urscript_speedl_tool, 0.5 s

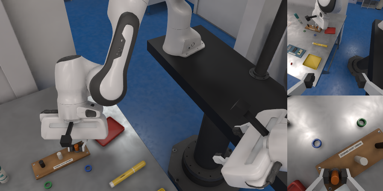R -214 677 443, 0 87 -50, -100 0 0, 21. L 191 474 318, -60 64 49, 63 0 77, 80. Camera 702, 0 71 70, 100 0 0

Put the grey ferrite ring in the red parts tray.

speedl(in_tool([0.015, 0.000, -0.029, 0.00, 0.00, 0.00]), a=5) # right
rq_move(219) # right
speedl(in_tool([0.000, 0.000, 0.000, 0.00, 0.00, 0.00]), a=5) # left
rq_move(0) # left
